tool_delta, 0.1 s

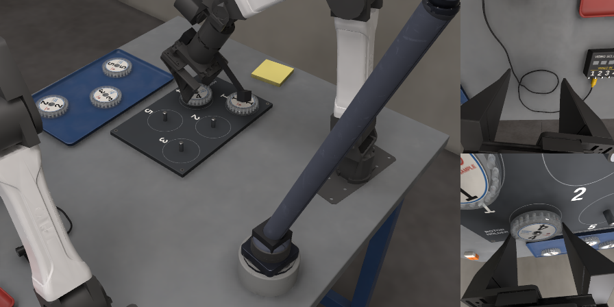R -44 760 1064, -42 86 28, -56 0 -83, 69. L -394 682 702, 4 100 -1, -80 2 -61, 75. Camera 793, 3 66 75, 100 -4 0

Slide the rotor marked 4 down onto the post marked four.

R503500506500500500497 L500500500
